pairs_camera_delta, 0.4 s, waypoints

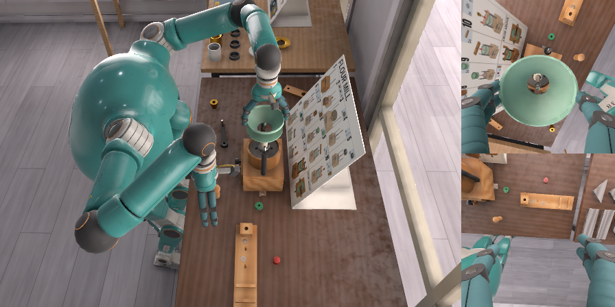R -58 114 1033, 4 61 79, 8 79 -61, 124, tips 0 -71 146, 12 70 146, -12 70 147. L 109 -113 1264, 3 63 78, -97 19 -11, 114, tips 0 67 146, 12 -64 147, -12 -64 147. Base. Camera 1221, -3 -62 -79

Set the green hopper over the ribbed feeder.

R: position x=+0 y=+0 z=+0 grip=+1 thumb thumb_x=+0 thumb_y=+0 thumb_z=+0 index index_x=+0 index_y=-1 index_z=+0 middle middle_x=+0 middle_y=+0 middle_z=+0 | L: position x=+1 y=+22 z=+28 grip=-15 thumb thumb_x=+0 thumb_y=-15 thumb_z=+3 index index_x=+0 index_y=+11 index_z=+2 middle middle_x=+0 middle_y=+11 middle_z=+2 | base forward=+0 left=+0 turn_left=+0.0
